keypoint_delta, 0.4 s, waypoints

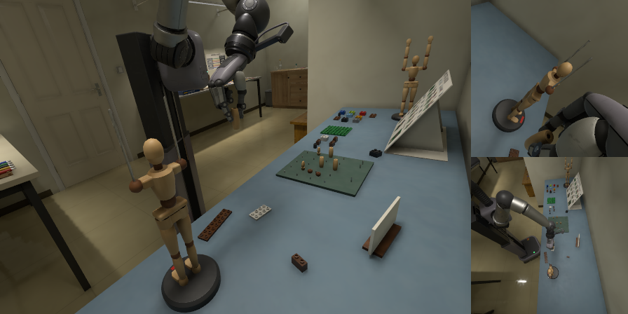R -15 102 443, 8 99 -6, -82 3 -57, 5, tips 13 26 105, 13 50 106, 6 37 57, -9 35 51. Base. Camera 1143, -5 40 91, 99 12 0

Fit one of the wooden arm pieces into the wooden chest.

R401394412491500484492500505t500507498i501493498m500500500r500500500 B500500500
